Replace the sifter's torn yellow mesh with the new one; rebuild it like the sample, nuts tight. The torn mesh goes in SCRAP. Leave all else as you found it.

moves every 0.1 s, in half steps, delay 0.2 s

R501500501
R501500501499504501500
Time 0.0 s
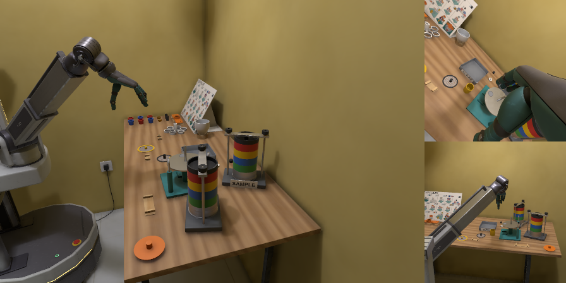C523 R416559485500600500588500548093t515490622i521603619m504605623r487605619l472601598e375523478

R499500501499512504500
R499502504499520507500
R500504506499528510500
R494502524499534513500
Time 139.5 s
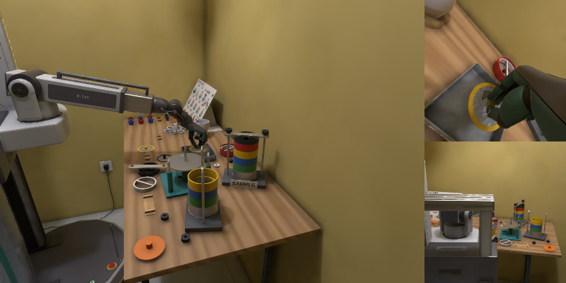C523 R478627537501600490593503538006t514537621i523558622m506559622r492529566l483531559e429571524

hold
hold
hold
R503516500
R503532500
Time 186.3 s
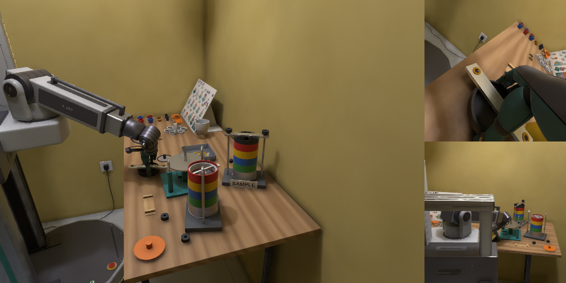C523 R421638500501600500464500593093t515487620i521602619m504601622r488599620l472599600e412580481

Rt500507502i500495501m500496500
R503502500t500507501i500495501m500495500l500499501
Rt500508501m500493500r500499500
Rt500509502i499494502m500492501
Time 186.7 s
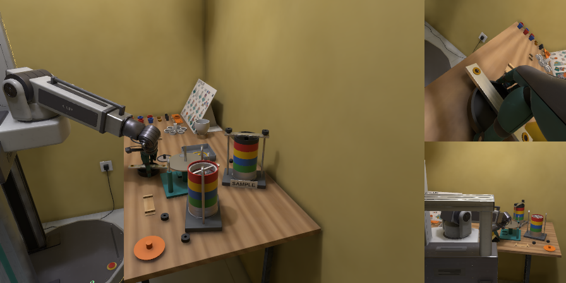C523 R422638500501600500464501593093t515490621i521601620m504599623r488596619l472596601e412580481

Rt499510502i499493502
Rr500498500
hold
R503492500
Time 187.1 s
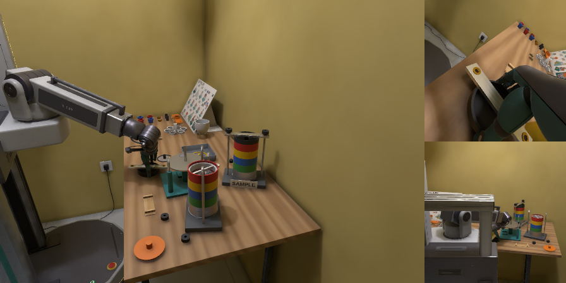C523 R422638500501600500464501593093t515491622i521601620m504599623r488596619l472595602e412580481

R503472500501502501500
R506444500501508501500
R511418497500518500500
R517404493500526500500
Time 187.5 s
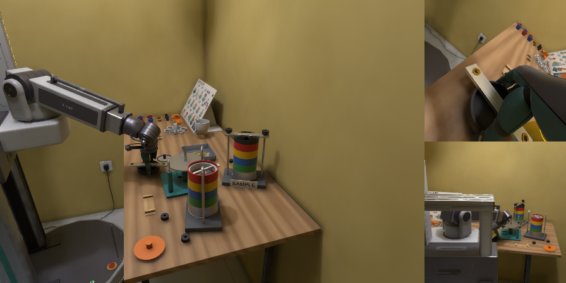C523 R422634500500600500466500594093t515490622i521600620m504598623r487595619l472595602e412578480

R521402492500532500500
R528406487499536501500
R533414484500538500500t498511501i500495501m501493500r500498500
R543426479500538500500
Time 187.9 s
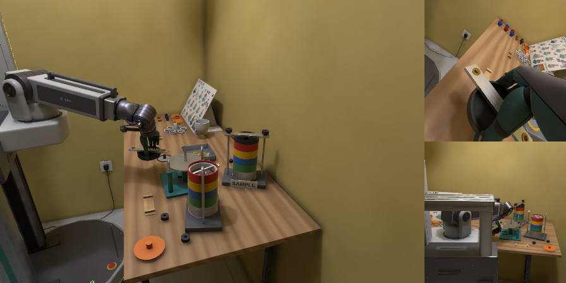C523 R425614498500600500485500599093t515490622i521600620m504598623r487595619l472595602e410562478

R549436474500538500500
R559448467500536500500
R567460458500536500500
R575470452500536500500
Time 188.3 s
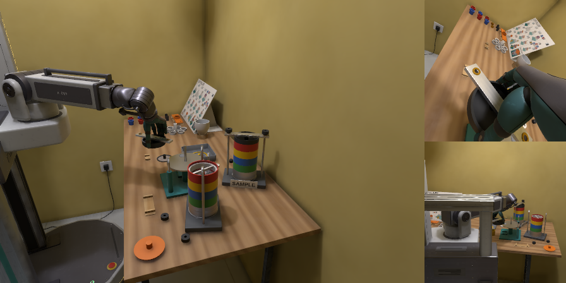C523 R435598493500600500514500599093t515491622i521600620m504599623r487595619l472595602e410549473

R579476447500536500500
R579478441500536500500
R577476437499534499500
R574472435499532499500
